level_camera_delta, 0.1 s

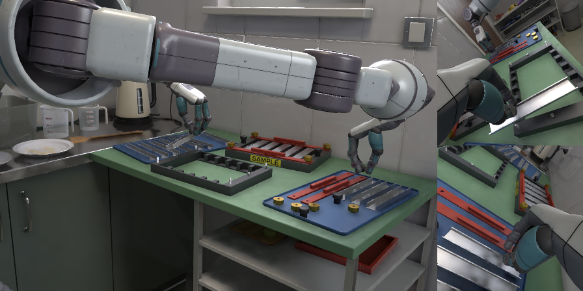R 432 414 1277, 4 100 -4, -70 6 71, 7, tips 21 44 153, 30 72 155, 6 72 155. L -71 367 1498, 13 99 -4, -87 13 48, 0, tips 21 -49 153, 29 -65 155, 6 -66 154. Base. Camera 477, 1 27 96, 100 -2 0

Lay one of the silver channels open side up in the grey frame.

R500500500500500500501t500499501i500500501m500500500 L501509467499516498500t502484494i500510495m500505497 B500500500
